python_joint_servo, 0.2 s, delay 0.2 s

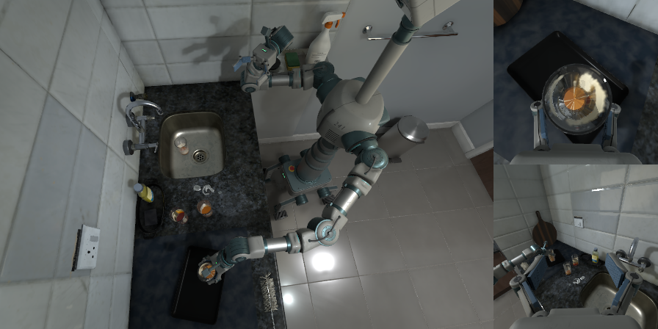R joints 80 20 -8 129 51 -99 -150, 469 -126 486, 83 55 -7, 55 -83 -5, 96. L joints 83 38 -66 52 -128 58 30, 787 428 85, 66 17 -73, 25 -97 1, 63. Torso joints 290. Camera 664 432 1099, -15 -36 -92, -95 30 4
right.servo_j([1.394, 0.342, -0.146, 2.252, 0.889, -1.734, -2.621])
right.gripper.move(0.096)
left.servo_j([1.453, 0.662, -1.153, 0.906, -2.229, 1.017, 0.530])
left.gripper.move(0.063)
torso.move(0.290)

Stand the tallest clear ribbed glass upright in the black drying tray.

right.servo_j([1.393, 0.342, -0.147, 2.250, 0.887, -1.732, -2.622])
left.servo_j([1.448, 0.659, -1.154, 0.898, -2.230, 1.010, 0.528])
left.gripper.move(0.054)
